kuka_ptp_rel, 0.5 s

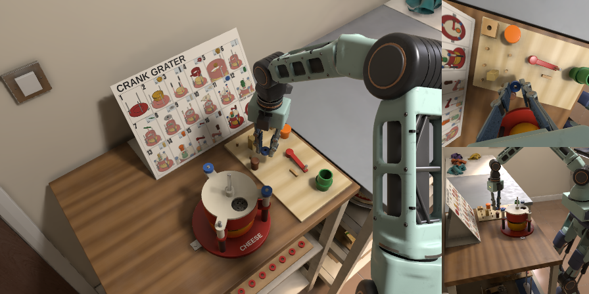R joints 44 44 33 92 -29 51 58, 535 -198 76, 1 0 -100, -86 -51 -1, 25. Torso joints 395. Base. Camera 48 268 889, 54 -35 -77, -59 -81 -5

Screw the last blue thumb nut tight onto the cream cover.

PTP_REL {A1 2.72, A2 -9.19, A3 4.89, A4 -4.04, A5 5.66, A6 12.60, A7 -3.57}
GRIP(19.4)
